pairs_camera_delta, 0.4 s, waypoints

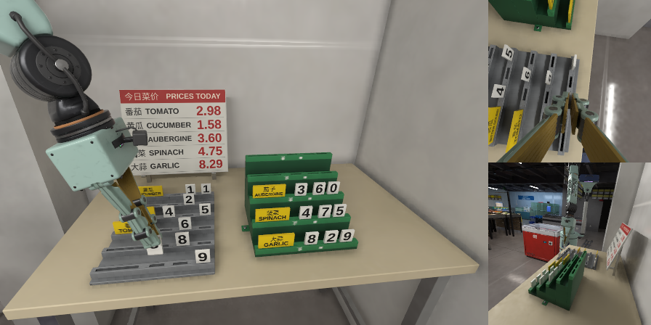R -199 154 507, 27 86 43, 12 41 -90, 5. Base. Camera 456, 1 -91 -41

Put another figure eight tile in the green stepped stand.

position x=+60 y=-68 z=+5 rotation rx=-0.1 ry=-0.1 rz=+0.3 grip=-5 | base forward=+0 left=+0 turn_left=+0.0
